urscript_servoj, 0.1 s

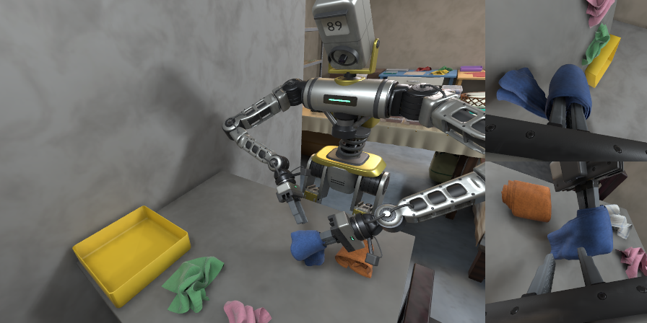R joints 61 37 -97 114 27 -32 -8, 406 33 104, 38 69 -61, 80 8 59, 36. L joints 76 54 -115 104 11 2 159, 471 109 105, 44 -73 -51, 40 -35 85, 4. Torso joints 449. Base. Camera 943 330 637, -63 -63 -45, -68 73 -8
servoj([1.0696, 0.6446, -1.6897, 1.9851, 0.4714, -0.5580, -0.1419]) # right
rq_move(171) # right
servoj([1.3315, 0.9483, -2.0001, 1.8148, 0.1909, 0.0345, 2.7684]) # left
rq_move(246) # left
set_torso([0.449])
set_base([0.000, 0.000, 0.0000])

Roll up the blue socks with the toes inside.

servoj([1.0789, 0.6487, -1.6918, 1.9863, 0.4823, -0.5549, -0.1458]) # right
rq_move(78) # right
servoj([1.3328, 0.9476, -2.0015, 1.8155, 0.2043, 0.0017, 2.7783]) # left
rq_move(245) # left
set_base([0.000, 0.000, 0.0001])
